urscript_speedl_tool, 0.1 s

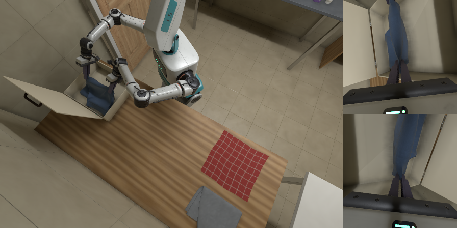R -653 988 645, -36 82 -44, -39 -56 -73, 8. L -454 988 529, -51 80 -32, 42 56 72, 8. Base. Camera 1119, -1 94 33, 100 1 0

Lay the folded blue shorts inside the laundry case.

speedl(in_tool([0.004, -0.097, 0.022, 0.19, 0.08, -0.01]), a=5) # right
rq_move(246) # right
speedl(in_tool([-0.010, 0.098, 0.029, -0.13, -0.05, -0.08]), a=5) # left
rq_move(245) # left
set_base([0.000, 0.000, 0.00])
